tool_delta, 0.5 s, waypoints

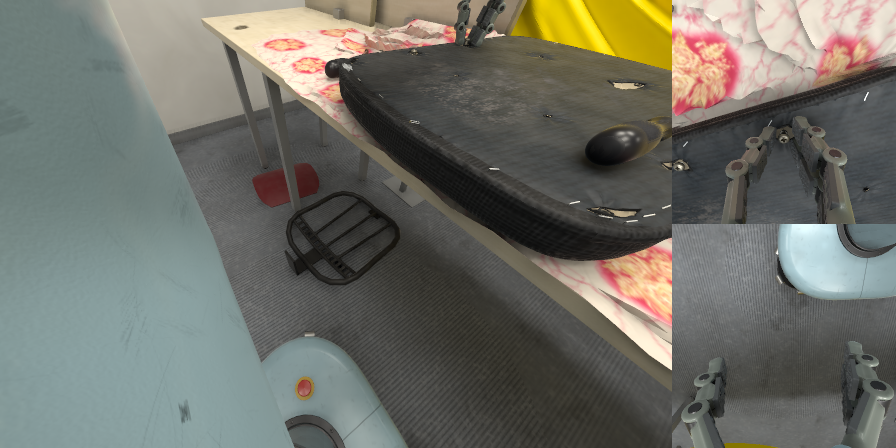R 246 355 -202, 0 100 0, -55 0 83, 104. L 273 125 590, 0 100 1, 100 0 5, 17. Camera 944, 0 78 62, 100 0 0

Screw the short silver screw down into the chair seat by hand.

R500499500500500500500 L500500501501500363500
